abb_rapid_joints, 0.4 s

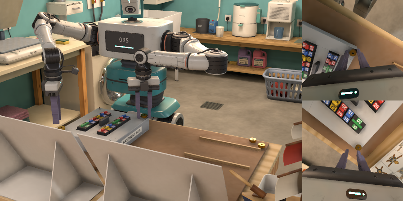R joints 110 11 -121 70 -61 73 108, 547 -78 112, 0 0 -100, 86 52 0, 34. L joints 88 52 -90 140 -92 90 -58, 288 176 82, 0 0 -100, -57 82 0, 34. Torso joints 344. Base. Camera 1746 979 749, -83 -44 -34, -46 89 -1
T_ROB_R: MoveAbsJ [110.4,11.2,-121.3,69.8,-60.8,73.4,107.6], vmax, fine, tool0;
T_ROB_R: g_MoveTo 33.6;
T_ROB_L: MoveAbsJ [87.8,52.2,-89.8,139.7,-91.9,90.2,-57.6], vmax, fine, tool0;
T_ROB_L: g_MoveTo 34.4;
Set_torso [344.4];
Set_base [0.0,0.0,0.0];

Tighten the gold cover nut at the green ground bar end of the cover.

T_ROB_R: MoveAbsJ [108.2,16.8,-116.0,74.2,-67.1,75.9,62.2], vmax, fine, tool0;
T_ROB_R: g_MoveTo 36.6;
T_ROB_L: MoveAbsJ [86.1,52.2,-87.8,139.6,-92.0,91.4,-7.0], vmax, fine, tool0;
